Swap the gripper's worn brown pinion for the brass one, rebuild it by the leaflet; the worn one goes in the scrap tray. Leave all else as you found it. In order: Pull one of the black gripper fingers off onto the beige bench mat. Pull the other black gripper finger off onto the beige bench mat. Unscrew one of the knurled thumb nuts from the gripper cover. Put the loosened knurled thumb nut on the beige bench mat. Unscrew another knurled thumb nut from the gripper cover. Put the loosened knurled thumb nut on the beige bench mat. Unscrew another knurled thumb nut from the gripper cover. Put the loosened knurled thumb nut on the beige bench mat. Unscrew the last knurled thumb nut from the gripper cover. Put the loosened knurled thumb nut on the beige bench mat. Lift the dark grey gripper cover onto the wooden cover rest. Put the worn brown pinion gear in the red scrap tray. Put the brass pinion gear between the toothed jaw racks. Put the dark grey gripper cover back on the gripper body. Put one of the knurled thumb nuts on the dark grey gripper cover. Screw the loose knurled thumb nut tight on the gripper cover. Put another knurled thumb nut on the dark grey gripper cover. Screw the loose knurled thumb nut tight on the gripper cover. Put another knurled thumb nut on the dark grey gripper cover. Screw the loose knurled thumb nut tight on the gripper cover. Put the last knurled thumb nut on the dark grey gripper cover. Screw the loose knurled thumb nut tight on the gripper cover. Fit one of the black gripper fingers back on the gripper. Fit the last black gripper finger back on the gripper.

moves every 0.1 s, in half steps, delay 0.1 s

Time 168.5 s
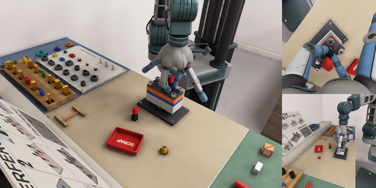C537 R530606403500600500433500426011t500486657i622500640m500516657r379500640e527525473

R500496500t500527481i493500505r507500505
R500494500i493500505r507500505
R500492500t500526482i493500505r507500505
R500490500i493500505r507500505
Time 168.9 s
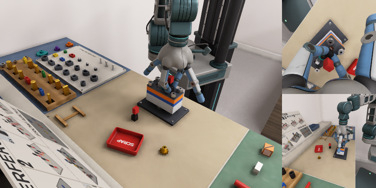C537 R530606403500600500433500426010t500487656i614500646m500516657r386500646e527525473

R500490500i493500505r507500504
R500494500i496500503r507500504
R500494500i499500500r508500504
R500494502i503500498m500459467r507500504
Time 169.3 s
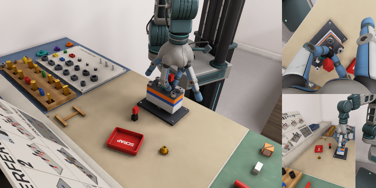C537 R530604403500600500433500426010t500487656i606500652m500516657r395500652e527524474

R498496500
R498498500
R500498500
hold
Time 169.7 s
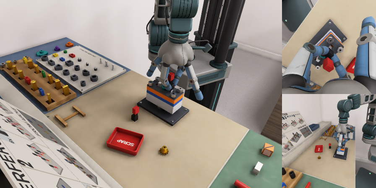C537 R530603403500600500433500426010t500487656i608500651m500516657r402500656e527524474

hold
R500496500
R500490500
R500478498500498500500
R502470496500496500500
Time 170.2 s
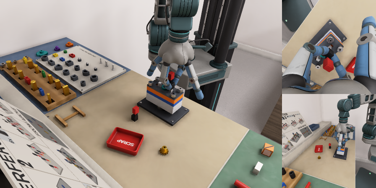C537 R530602403500600500433500426010t500487656i608500651m500516657r402500656e527524474

R507474485500494500500
R512486473500492500500
R519502455500490500500
R524514440500486500500
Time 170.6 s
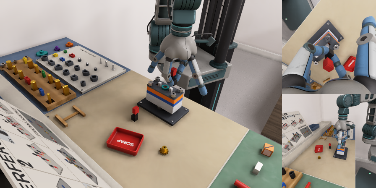C537 R531597400500600500436500423010t500487656i608500651m500516657r402500656e528525472

R530522432500484500500
R529524430500484500500
R526524442498486500500t500526483m500459466r501500500
R519526457498488500500
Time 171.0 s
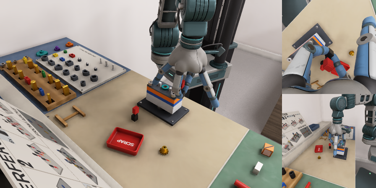C537 R537601386500600501445501417010t500487656i608500651m500516657r402500656e532528457

R512534471498490500500
R507546482498490500500
R503564492498488500500
R500576498500486500500
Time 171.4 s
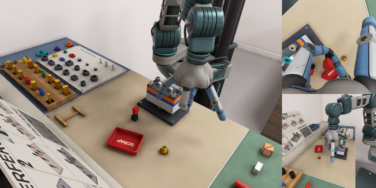C537 R540607379500600500451500413010t500487656i608500651m500516657r403500656e534531450

R500578500500484500500
R500572500498486500500
R500554502498492500500
R500536502t500520488m500467476
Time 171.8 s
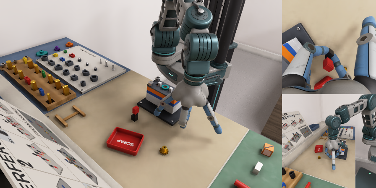C537 R540625379500600500461500408010t500487656i608500651m500516657r403500656e534534446

R500518500t500507497m500488494
Rt500499500m500501500
Rt500497500m500503500
Rt500496499m500505500
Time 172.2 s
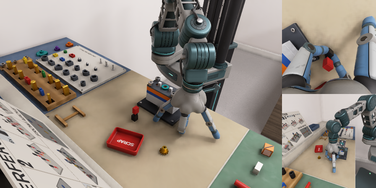C537 R540629379500600500462500407012t500486657i608500651m500517657r403500656e534535445

Rt500490500i507500495m500509500r487500493
Rt500490500i511500492m500507500r485500492
Rt500493501r485500491
Rt500498501i509500492r486500490
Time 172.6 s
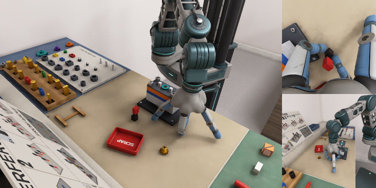C537 R540629379500600500462500407030t500476656i614500647m500525657r394500651e534535445

Rr488500490
Ri505500496r491500493
Rr495500496
Rr497500498
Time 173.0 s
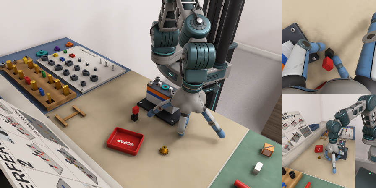C537 R540629379500600500462500407033t500474657i622500640m500526657r380500642e534535445

R500498502i501500499
R500484502r499500499
R500466500
R500446498
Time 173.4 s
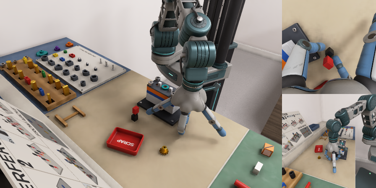C537 R540627379500600500462500407033t500474657i624500638m500526657r376500638e534535445

R500430500
R500416502
R500408500
R500414500
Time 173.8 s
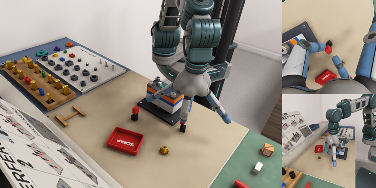C537 R540612379500600499462499407033t500474657i624500638m500526657r376500638e534532449

R500428500
R500458500
hold
R500500500
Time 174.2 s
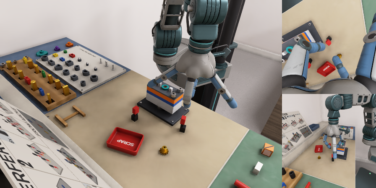C537 R540599379500600499462499407033t500474657i624500638m500526657r376500638e535530451

hold
Rt500499500m500501501
Rt500490504i496500504m500510504r504500504
Rt500469507i487500511m500531507r514500511
Rt500448503i477500516m500551503r524500516
